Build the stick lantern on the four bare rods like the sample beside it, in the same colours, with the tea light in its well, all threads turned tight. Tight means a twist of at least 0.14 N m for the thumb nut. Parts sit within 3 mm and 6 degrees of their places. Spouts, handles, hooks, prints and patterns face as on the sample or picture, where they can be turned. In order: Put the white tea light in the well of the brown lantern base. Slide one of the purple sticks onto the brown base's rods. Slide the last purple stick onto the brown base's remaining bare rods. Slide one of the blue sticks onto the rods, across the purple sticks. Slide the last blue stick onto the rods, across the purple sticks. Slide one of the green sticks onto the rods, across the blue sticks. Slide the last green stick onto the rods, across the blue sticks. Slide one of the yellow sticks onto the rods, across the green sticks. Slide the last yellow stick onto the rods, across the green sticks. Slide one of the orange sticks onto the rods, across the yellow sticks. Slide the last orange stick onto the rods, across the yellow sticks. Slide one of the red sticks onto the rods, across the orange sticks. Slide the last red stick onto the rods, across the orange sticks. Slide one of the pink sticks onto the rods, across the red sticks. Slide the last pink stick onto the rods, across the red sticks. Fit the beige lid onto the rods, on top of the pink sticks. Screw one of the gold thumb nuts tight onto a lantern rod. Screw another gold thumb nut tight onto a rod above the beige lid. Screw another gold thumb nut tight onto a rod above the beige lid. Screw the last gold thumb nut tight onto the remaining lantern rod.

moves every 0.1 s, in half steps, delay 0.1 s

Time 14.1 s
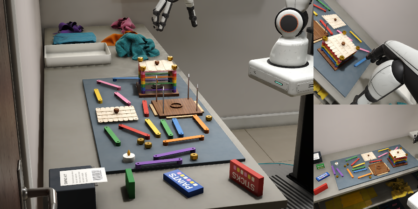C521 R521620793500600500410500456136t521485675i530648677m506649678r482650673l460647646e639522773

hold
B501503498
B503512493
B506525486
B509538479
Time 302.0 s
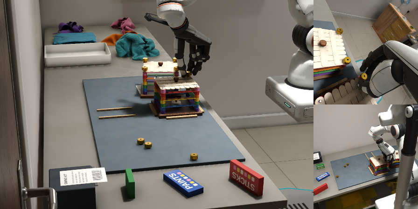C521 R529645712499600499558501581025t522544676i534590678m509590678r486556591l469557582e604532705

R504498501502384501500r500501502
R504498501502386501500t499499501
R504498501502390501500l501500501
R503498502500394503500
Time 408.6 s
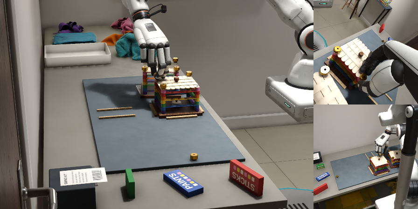C521 R500645707500600501546501411025t521543677i534589678m509590678r486557594l470556584e578550722

R500500503500508500500t500505500i500496500m500495500
R502500501499508502500t501500500i500496500m500495500
R503498500499506502500t500499500i500496501m500499500
R503498500502506501500i500496500
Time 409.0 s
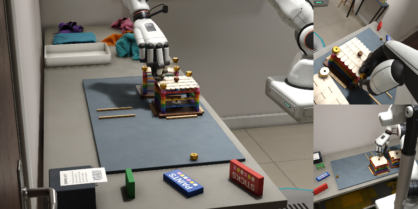C521 R500645708500600500541500409017t521547677i534585678m509585679r486557594l470556584e579549722

R503498500500512500500i500494500
R502498501500522500500t500505499i500497499m500496499
R503498502500552500500t501512497i499496498m500493498r500500497l500500497
R503498500500582503500t502517495i498493497m499491496r500500496l501500496
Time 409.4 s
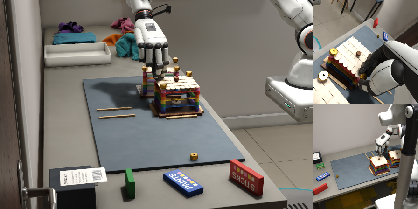C521 R500645707501600501532501405015t521546677i534581679m509585678r486557594l470556584e581547723

R504498501500600503500t502517495i498492497m499491496r500500496l501501496
R503498500500604503500t502517495i498491497r500500496l501501496
R503496500500602503500r500500496l501501496
R503496500499596504500r500501496
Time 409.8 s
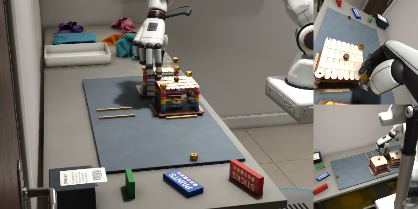C521 R500645707502600501465502406011t520549676i534580678m508583678r486557589l470556580e597536722

R503498500501586506500r500501496l500501497
R503496500502574504500
R503498500502564504500r500501496l500501497
R503498500503554502500
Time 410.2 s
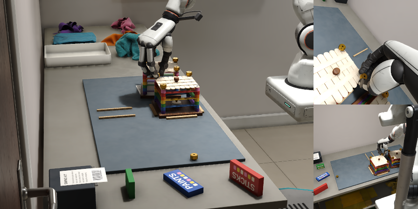C521 R500645707502600499416501446011t520549676i534580678m508583678r486558584l470558576e613528718

R502498501503544502500i498492497r499501497l500501497
R502498501502538501500
R502496501502532501500m500491496r499502498l500501499
R502498501502528501500
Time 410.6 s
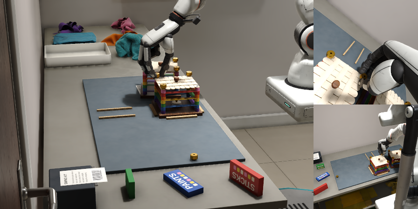C521 R500645707501600499402501479011t520549676i534581678m508583678r486558581l469559573e619526715

R503498500502524501500
R503498500502524501500
R502498501500524500500
R502498501500526500500
